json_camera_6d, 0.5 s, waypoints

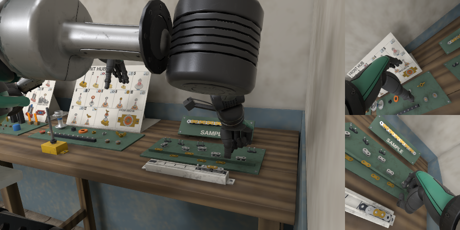R 166 117 752, 6 96 27, 43 -27 86, 7, tips 17 31 107, 18 63 108, 7 43 73, -10 40 65, -22 39 59. L -209 -120 995, 6 96 28, -43 27 -86, 96, tips 15 12 123, 21 -106 124, 4 -106 125, -13 -107 122, -28 -104 102. Base. Camera 370, -6 -96 -28
{"right": {"position": [0.166, 0.117, 0.752], "rotation": [-0.903, -0.068, 0.424, 0.426, -0.269, 0.864], "gripper": 0.007, "thumb": [0.017, 0.031, 0.107], "index": [0.018, 0.063, 0.108], "middle": [0.007, 0.043, 0.073], "ring": [-0.010, 0.040, 0.065], "little": [-0.022, 0.039, 0.059]}, "left": {"position": [-0.209, -0.120, 0.995], "rotation": [0.902, 0.067, -0.427, -0.429, 0.275, -0.861], "gripper": 0.096, "thumb": [0.015, 0.012, 0.123], "index": [0.021, -0.106, 0.124], "middle": [0.004, -0.106, 0.125], "ring": [-0.013, -0.107, 0.122], "little": [-0.028, -0.104, 0.102]}, "base": [0.000, 0.000, 0.000]}

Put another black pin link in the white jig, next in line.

{"right": {"position": [0.257, 0.099, 0.831], "rotation": [-0.899, -0.064, 0.433, 0.433, -0.272, 0.859], "gripper": 0.007, "thumb": [0.017, 0.032, 0.107], "index": [0.017, 0.063, 0.107], "middle": [0.007, 0.043, 0.074], "ring": [-0.010, 0.040, 0.066], "little": [-0.022, 0.039, 0.059]}, "left": {"position": [-0.209, -0.120, 0.995], "rotation": [0.902, 0.067, -0.427, -0.429, 0.274, -0.861], "gripper": 0.096, "thumb": [0.015, 0.012, 0.123], "index": [0.021, -0.106, 0.124], "middle": [0.004, -0.106, 0.125], "ring": [-0.013, -0.107, 0.122], "little": [-0.028, -0.104, 0.102]}, "base": [0.000, 0.000, 0.000]}
